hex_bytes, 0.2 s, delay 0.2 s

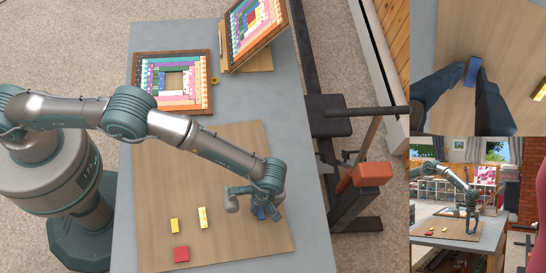R 117 1141 372, -6 100 -1, -99 -6 -14, 28. Base. Camera 1163, -3 88 48, 100 4 0

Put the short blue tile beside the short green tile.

800800800800800800D78800800800
